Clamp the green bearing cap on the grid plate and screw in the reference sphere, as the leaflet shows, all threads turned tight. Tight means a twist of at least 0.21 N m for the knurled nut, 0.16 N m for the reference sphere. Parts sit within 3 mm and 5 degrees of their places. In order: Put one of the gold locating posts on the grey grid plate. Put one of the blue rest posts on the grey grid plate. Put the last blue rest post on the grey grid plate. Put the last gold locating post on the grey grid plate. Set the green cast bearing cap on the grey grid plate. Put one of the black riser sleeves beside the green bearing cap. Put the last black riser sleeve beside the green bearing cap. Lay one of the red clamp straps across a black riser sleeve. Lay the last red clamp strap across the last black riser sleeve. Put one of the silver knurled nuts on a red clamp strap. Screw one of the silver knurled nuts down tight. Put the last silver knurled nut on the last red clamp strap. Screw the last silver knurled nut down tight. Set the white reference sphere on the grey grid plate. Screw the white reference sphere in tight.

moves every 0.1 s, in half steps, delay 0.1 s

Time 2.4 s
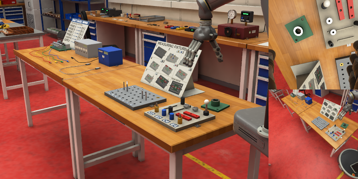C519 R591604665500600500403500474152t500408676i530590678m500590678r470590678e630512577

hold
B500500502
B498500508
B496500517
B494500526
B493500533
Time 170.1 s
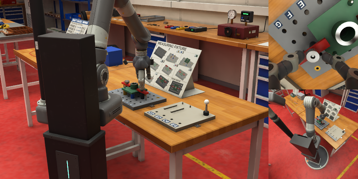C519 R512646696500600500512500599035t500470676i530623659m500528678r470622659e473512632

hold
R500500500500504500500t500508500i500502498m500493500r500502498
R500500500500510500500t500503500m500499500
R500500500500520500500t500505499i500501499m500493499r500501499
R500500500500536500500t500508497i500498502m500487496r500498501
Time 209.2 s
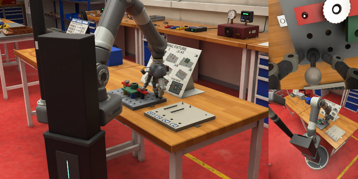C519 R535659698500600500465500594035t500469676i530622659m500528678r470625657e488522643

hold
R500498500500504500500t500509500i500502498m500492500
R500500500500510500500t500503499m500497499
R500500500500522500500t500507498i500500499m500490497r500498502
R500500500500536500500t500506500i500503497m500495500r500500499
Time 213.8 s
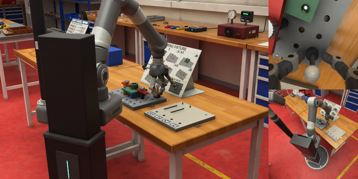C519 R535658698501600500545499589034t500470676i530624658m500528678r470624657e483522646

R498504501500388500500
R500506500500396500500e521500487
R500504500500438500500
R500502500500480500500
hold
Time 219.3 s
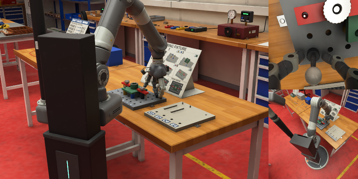C519 R534659698500600501464500593035t500470676i530625657m500528678r470618663e488521643

Rr500505496
Rt500505500m500495500r500504496
R500500500500504500500t500509500m500492500
R500500500500510500500t500505498i500499501m500493498r500500499
R500500500500520500500t500501500i500500499m500497500r500501499
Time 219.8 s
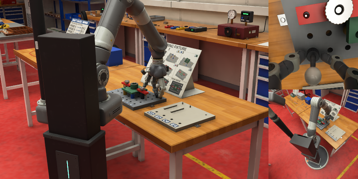C519 R534659698500600501466500594028t500473676i530625657m500524678r470623658e488521643

R500500500500536500500t500504499i500499500m500495499
R500498500500566500500t500510497i500497502m500486496r500497503
R500500500500594500500t500515495i500496503m500479492r500493506
R500500500500606500500t500516495i500495504m500478491r500492506
R500498500500608500500i500495503r500492506e467506526
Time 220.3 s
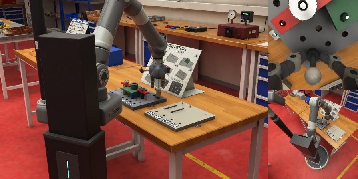C519 R535659698500600500516500599022t500475676i530616664m500521678r470621660e485522646

R500498500500608500500i500497502r500492506
R501498502500608500500i500498501r500492505
R503500500500608500500m500478491r500492505
R501500502502608499500i500502499r500492505
R501498502502608499500t500515494r500492505
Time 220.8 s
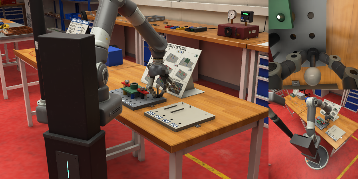C519 R535659698500600500594500535022t500476676i530604673m500521678r470608669e476524653

R503498500500608500500r500492505
R503500500500608500500r500492504
R503498500502608499500
R503498500502606499500e458522534
R503498500500608500500
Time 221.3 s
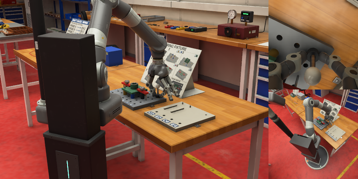C519 R534659698500600500570500429022t500476676i530607671m500521678r470596676e465529662

R503498500500608500500
R504498499500608500500
R504498499500608500500
R504498499499600498500
R503498497499562498500r500498501
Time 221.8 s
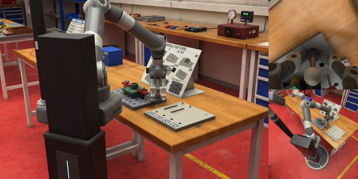C519 R534659698500600500484500401022t500476676i530607671m500521678r470596676e456536670

hold
hold
hold
R503498497500496500500t500508497m500489496r500499500
R503498497500484500500t500499500i500501500m500499500r500501500
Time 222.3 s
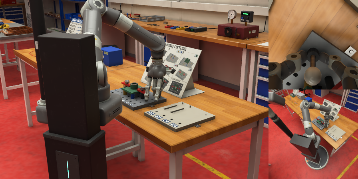C519 R534659698500600500458500409022t500476676i530607671m500521678r470595676e453539672

R505494496500446500500t500498500m500501500r500501500
R505492496500406500500t500497500m500502500
R503494497500388500500t500497500i500500501m500503500
R502498499500386500500t500496500i500505497m500505500r500508496
R500500500500388500500t500496500i500510492r500516491
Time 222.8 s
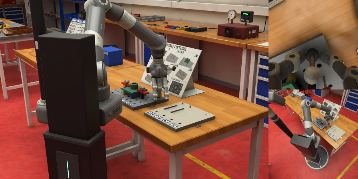C519 R535658698500600500528500404029t500472676i530608670m500524678r470596676e462530664

R500500500500388500500t500498500i500508494r500521487
R500500500500388500500r500518487
R501498502500388500500i500512490r500513490
R501498502500388500500i500511491r500508494
R500500500500390500500
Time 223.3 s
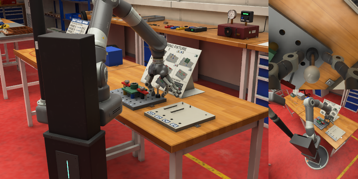C519 R535658698501600500598500481035t500469676i530618663m500528678r470622660e473524655

R498500501500390500500r500501499
R498500501498388501500i500502498r500501499
R500498500500388500500r500503497
R500500500500388500500i500501499
R500500500499390498500i500503497
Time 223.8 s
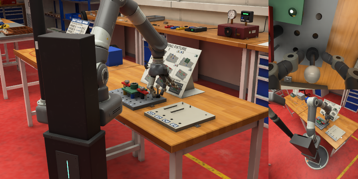C519 R535658698500600500571500571035t500469676i530623659m500528678r470622659e480522649

R498500501500390500500i500503497
R499504498498388501500
R500506497500396500500i500503497e521502487
R500506500500438500500
R498502501500480500500
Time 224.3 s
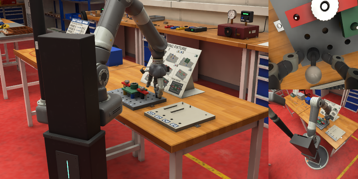C519 R534659698500600500467500595035t500469676i530622659m500528678r470622659e487522644

hold
hold
R500500500500506500500t500505500i500503498m500495500r500502498
R500500500500510500500t500512500m500489500
R500500500500520500500t500507498i500501499m500490497r500501499
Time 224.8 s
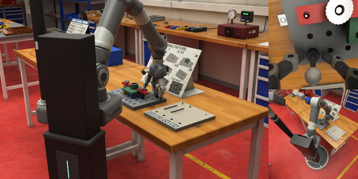C519 R534659698500600500467500594031t500471676i530623658m500525678r470622660e487522644

R502500499500536500500t500501500i500501499m500497500r500503497
R500500500500564500500t500509497i500498502m500487495r500502498
R500498500500590500500t500518494i500493506m500473489r500499501
R500498500500600500500t500525490i500493506m500464482r500495504
R500498500500602500500i500492506r500493506
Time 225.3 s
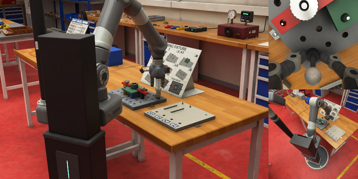C519 R535659698500600500524500597022t500476676i530620661m500521678r470619662e483522648

R501498502500602500500i500492506m500464482r500492506
R501498502500602500500i500492506r500493505
R501498502502602499500i500492505
R503498500502602499500i500492505r500499501
R503498500500602500500i500493504m500465483
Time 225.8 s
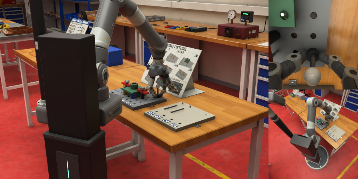C519 R535659698500600500591500542021t500476676i530610669m500520678r470607671e477524652

R503498500500602500500i500492504
R503498500502602499500e462514530
R503498500502602499500i500494503
R503498500500602500500i500494502
R503498500500602500500
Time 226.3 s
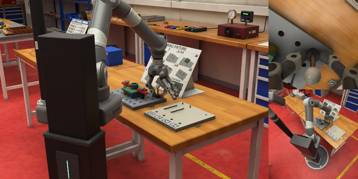C519 R534659698500600500579500439021t500476676i530598675m500520678r470608670e466528661

R503498500500602500500
R503498500500602500500
R503498500500602500500
R504498499499598498500
R504498499499580498500
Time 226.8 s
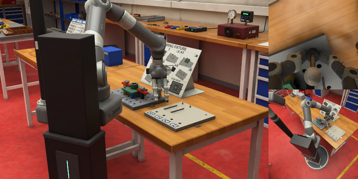C519 R534659698500600500503500400021t500476676i530594676m500520678r470608670e458534668

R503498497500558500500
R503498497502532499500
hold
R503498497500500500500
hold
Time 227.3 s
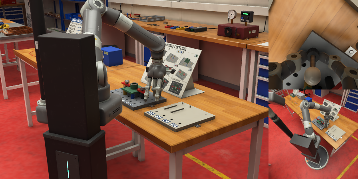C519 R534659698501600500457501410021t500476676i530594676m500520678r470608670e453539672

hold
R503498497500496500500t500518493m500473488
R503496497500484500500t500506498m500490497
R505494496500446500500t500499500m500501500
R505492496500406500500t500498500m500502500
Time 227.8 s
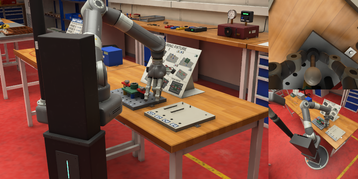C519 R534659698500600500462500408022t500476676i530594676m500521678r470608670e454538672

R504492499500388500500t500497500m500503500
R502496499500386500500t500496500m500504500
R500500500500388500500t500495500i500513493m500505500r500508494
R500500500500388500500t500497500i500522488
R500498500500388500500t500499500r500509493
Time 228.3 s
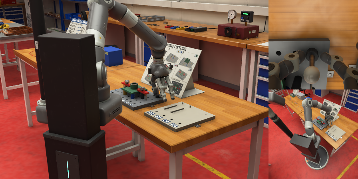C519 R535658698500600500566500425034t500470676i530601673m500527678r470612668e467528661

R500498500500388500500i500513492r500510492
R500500500500388500500i500510492r500508493
R501500502500388500500i500508493
R501500502500390500500r500502498
R500500500500390500500r500505496
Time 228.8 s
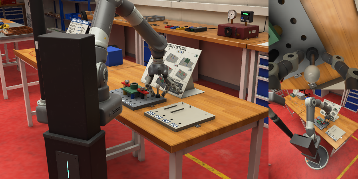C519 R535658698501600500599499513036t500469676i530621659m500528678r470621660e474524654

R498498501500388500500i500502499
R498500501500388500500r500503497
R500500500498390501500e524496482
R499500498498390501500
R497504500500388500500
